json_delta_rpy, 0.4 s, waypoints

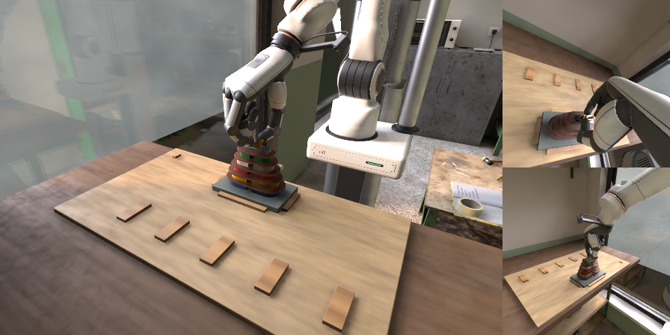R 549 -100 127, 0 0 -100, 87 -50 0, 1, tips 24 49 155, 26 81 157, 9 62 105, -14 57 94, -30 56 85. Base. Camera 1054 184 380, -77 -44 -47, -51 86 1

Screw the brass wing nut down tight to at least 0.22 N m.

{"arm": {"position": {"x": -1.3, "y": 0.1, "z": -0.9}, "rotation": {"roll": 0.0, "pitch": 0.4, "yaw": -23.1}, "grip": 0.00, "thumb": {"thumb_x": 0.8, "thumb_y": 3.4, "thumb_z": -1.9}, "index": {"index_x": 0.6, "index_y": -5.0, "index_z": -2.3}, "middle": {"middle_x": 0.1, "middle_y": -0.1, "middle_z": -3.1}, "ring": {"ring_x": 0.0, "ring_y": 0.0, "ring_z": -3.5}, "little": {"little_x": 0.0, "little_y": 0.0, "little_z": -2.5}}, "base": {"forward": 0.0, "left": -0.1, "turn_left": 0.0}}
